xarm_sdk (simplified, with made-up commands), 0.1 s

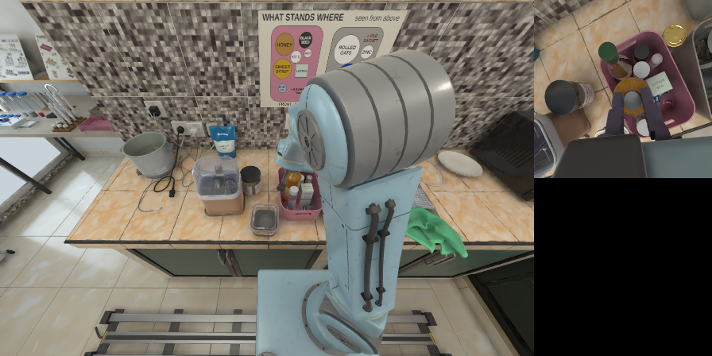R 501 89 1076, 57 -14 -81, -23 -97 0, 22. Base. Head 0 49. Camera 19 184 1557, 66 0 -75, 0 -100 0
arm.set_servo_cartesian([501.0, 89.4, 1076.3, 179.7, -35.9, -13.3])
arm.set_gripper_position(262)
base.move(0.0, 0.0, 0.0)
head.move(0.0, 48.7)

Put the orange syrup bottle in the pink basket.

arm.set_servo_cartesian([500.1, 89.4, 1056.3, 179.5, -36.0, -13.2])
arm.set_gripper_position(0)
